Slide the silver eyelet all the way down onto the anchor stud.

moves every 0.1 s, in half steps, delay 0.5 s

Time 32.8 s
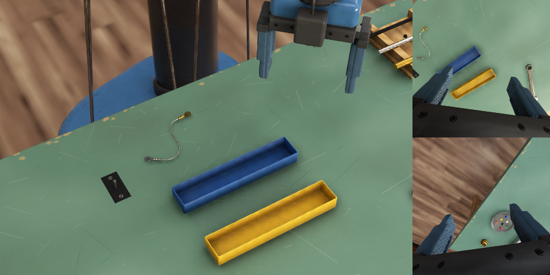C549 R398632398500600500596500474094e408590476 L530643400500600500596500474094e523610476

hold
R500504500 L500504500
R500518500e500518500 L500518500e500518500
R501536502e500536500 L500536500e500536500
R501548502e501544502 L500546500e501544502
R499548498e501542502 L500548500e501542502
R500544500e500542500 L500544500e501542502
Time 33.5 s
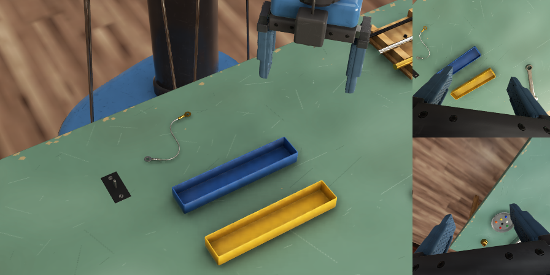C549 R398632398500600500596500474094e408590476 L530644400500600500596500474094e523610476

R500534500e500540500 L500534500e499540498
R500518500e499532498 L501518502e501532496
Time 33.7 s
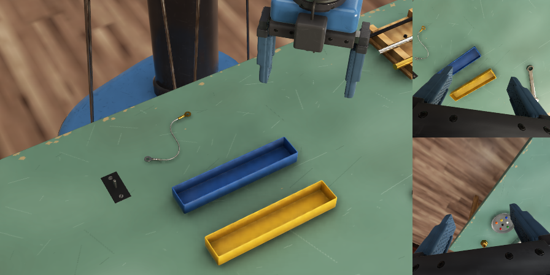C549 R398637399500600500596500474094e408594476 L530649400500600500596500474094e523613476

hold
L500500500
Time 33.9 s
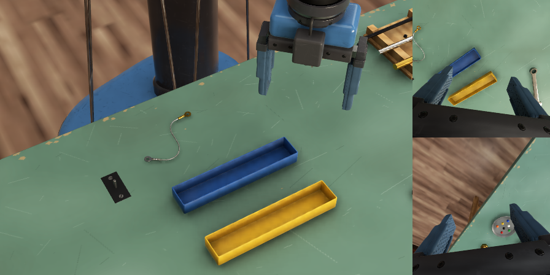C549 R398642398500600500596500474094e408599476 L530653400500600500596500474094e523618476

R501500502
hold
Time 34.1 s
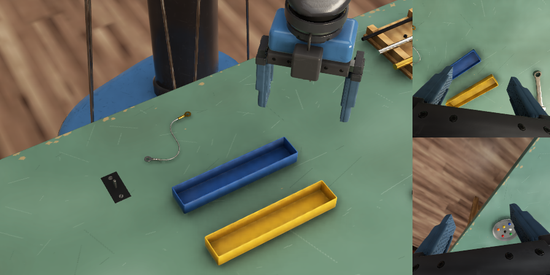C549 R398647398500600500596500474094e408603476 L530658400500600500596500474094e523623476

hold
L485500500500486500460
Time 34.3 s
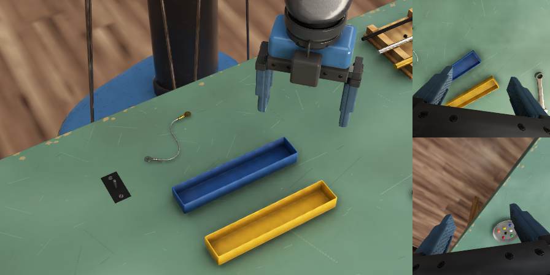C549 R398646398500600500596500474094e408605476 L530658400500600500596500474094e523625476

L469500500500470500460
L453500502498456501460
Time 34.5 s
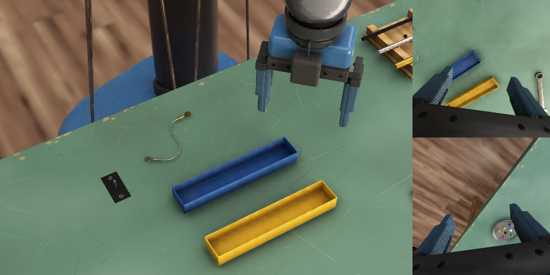C549 R398646398500600500596500474094e408605476 L530658400500600500596500474094e523625476

L443502503498444501500
L438504502500440500500
L438504502500440500460
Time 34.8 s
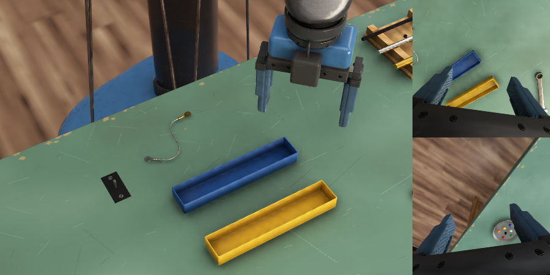C549 R398647398500600500596500474094e408605476 L529658400500600500598500478094e523625476

L438504502498440501460
L438506502498440501460
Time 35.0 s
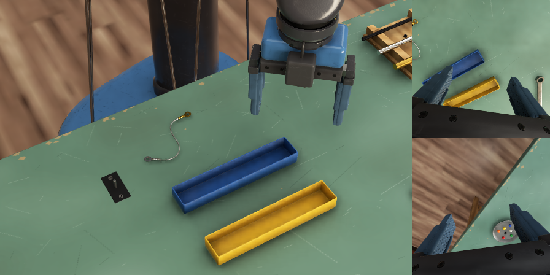C549 R398647398500600500596500474094e408605476 L524658400500600500600500494094e521625476

L438508502498440501472
L438508500498440501500
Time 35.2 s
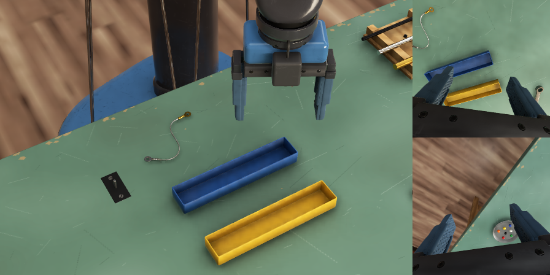C549 R398647398500600500596500474094e408605476 L517659400500600499599500517070e519625476

L440510501500440500500
L440512501500440500500
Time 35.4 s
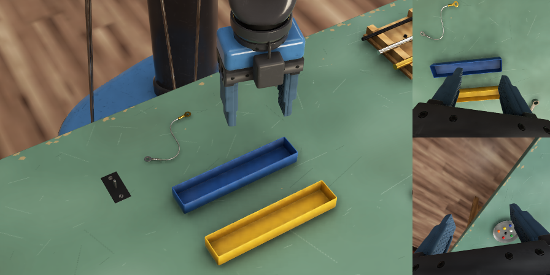C549 R398647398500600500596500474094e408605476 L510659400501600499592500539041e517625477

L440516501500440500500
L445520502498442501500
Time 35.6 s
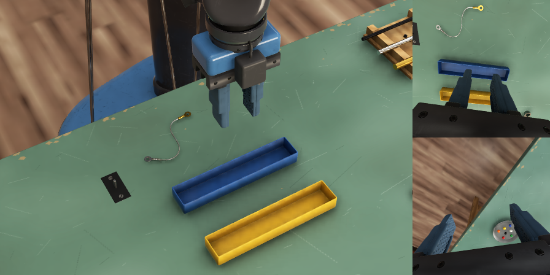C549 R398647398500600500596500474094e408605476 L503660400501600499580500559013e515625477

L453526502498446501500
L463530501500452500500
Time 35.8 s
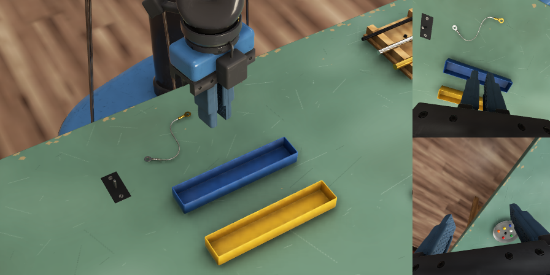C549 R398647398500600500596500474094e408605476 L497661400502600499565500576013e512624476

L478526502500464500500
L490520501498476501500
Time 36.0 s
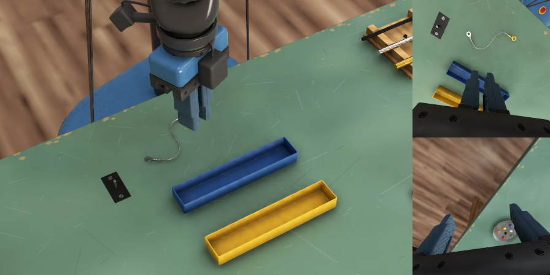C549 R398647398500600500596500474094e408605476 L491663400502600499550499586013e510624475

L498512501498488501500
hold
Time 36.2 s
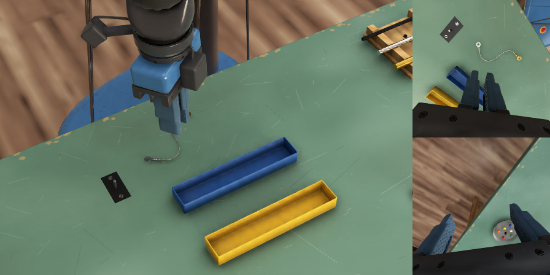C549 R398647398500600500596500474094e408605476 L486665401503600499531500595013e508624475

hold
hold
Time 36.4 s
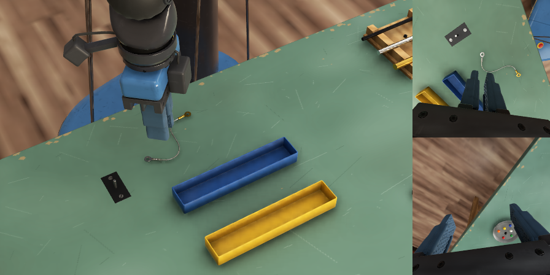C549 R398647398500600500596500474094e408605476 L482669401503600500514499599013e507623475

L504524501500504494500
L509546502500506485500
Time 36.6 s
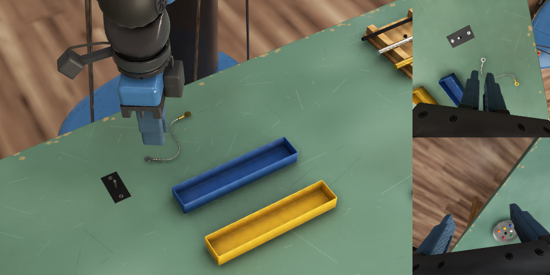C549 R398647398500600500596500474094e408605476 L481671400503600500506500600013e507623475

L509548502498506486500
L506538500497506488500
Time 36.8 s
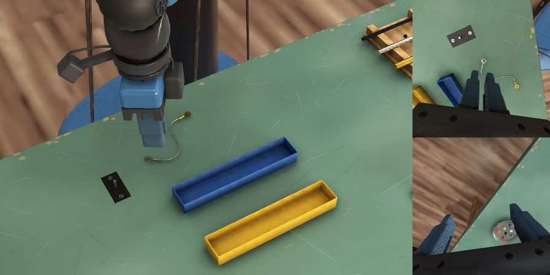C549 R398647398500600500596500474094e408605476 L481671401503600499506500600013e507623475

L504526501
L500514500
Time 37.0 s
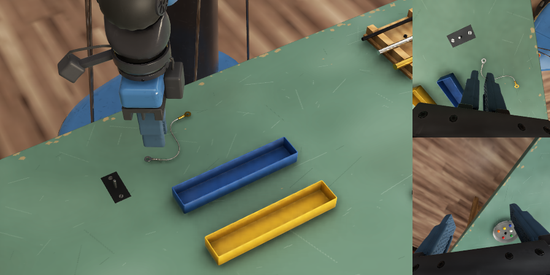C549 R398647398500600500596500474094e408605476 L482673401505600500507500600013e507623475

L500506500500500500500
L500500500
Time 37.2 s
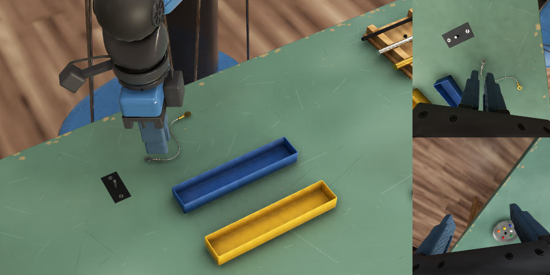C549 R398647398500600500596500474094e408605476 L483679401511599499509500600013e506623476

hold
hold
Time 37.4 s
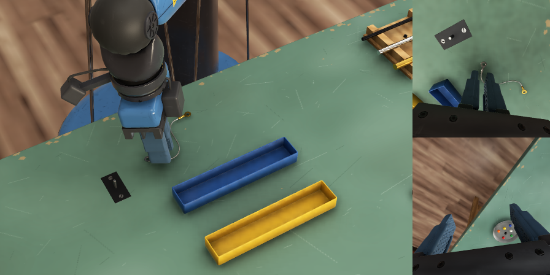C549 R398647398500600500596500474094e408605476 L483682401514599498511500599013e505623476

L500500500500500500487
hold
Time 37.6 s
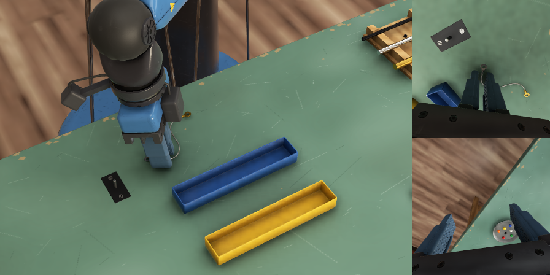C549 R398647398500600500596500474094e408605476 L483683401514599498511500599013e505623476

hold
hold
hold
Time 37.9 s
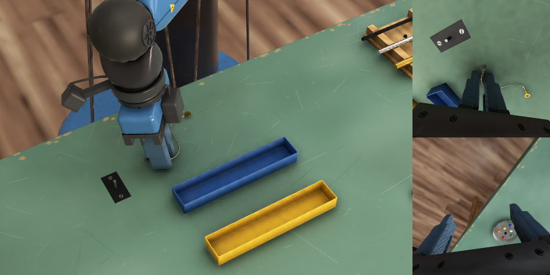C549 R398647398500600500596500474094e408605476 L483683401514599498511500599013e505623476

hold
L501496502
L501488502
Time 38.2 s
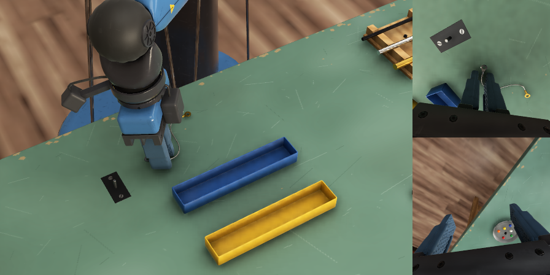C549 R398647398500600500596500474094e408605476 L483683401514599498511500599003e505623475

L500478500
L497462497
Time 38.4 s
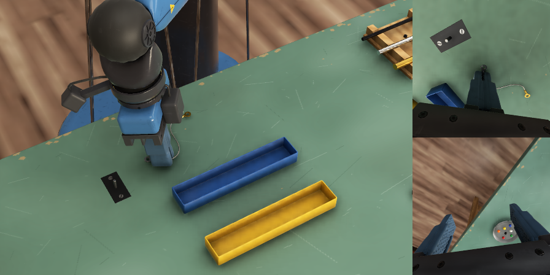C549 R398647398500600500596500474094e408605476 L483683401514599498511500599002e505623475

L491452490499500498500
L473460470501500496500
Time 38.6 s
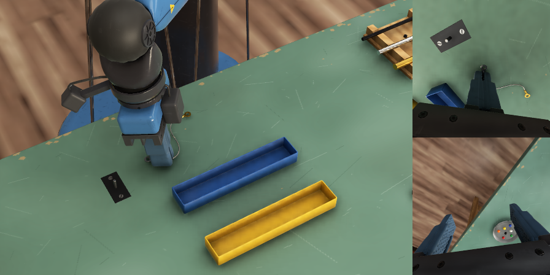C549 R398647398500600500596500474094e408605476 L483682401514599498511500599002e505623476

L456476450
L455500448499500498500
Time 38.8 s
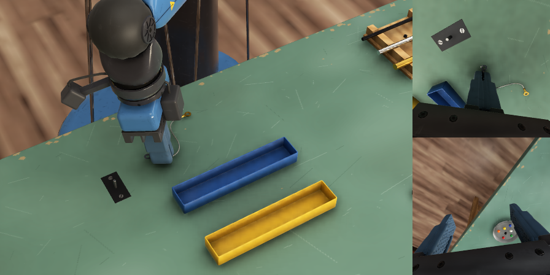C549 R398647398500600500596500474094e408605476 L483679401514599498511500599002e505623476

L465520460498500499500
L482526480
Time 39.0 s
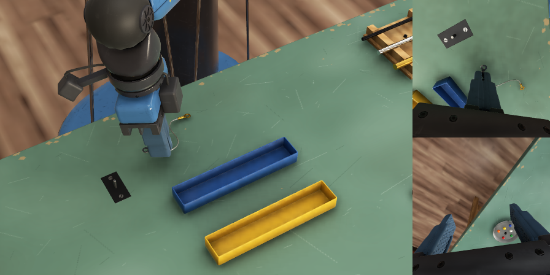C549 R398647398500600500596500474094e408605476 L482674399515599498511500599002e505623474

L497524495
L501514502500500500500
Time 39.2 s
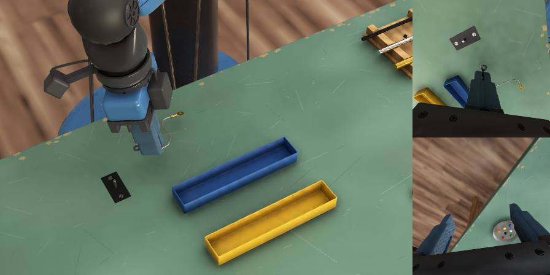C549 R398646399500600500596500474094e408605476 L478672394516599499511499599002e501618468

R501498502 L501504502
hold
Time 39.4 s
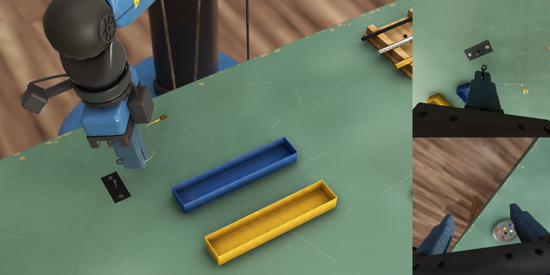C549 R398647398500600500596500474094e408605476 L473674389517599499511499599002e497615463

hold
hold
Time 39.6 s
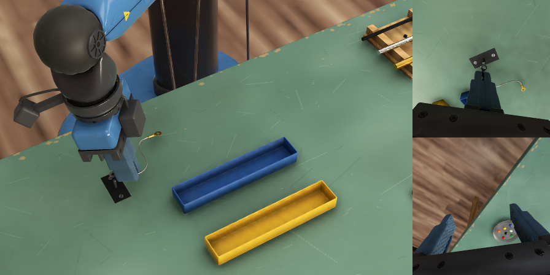C549 R398647398500600500596500474094e408605476 L473677388517599498511500599002e497614462

hold
L500500500
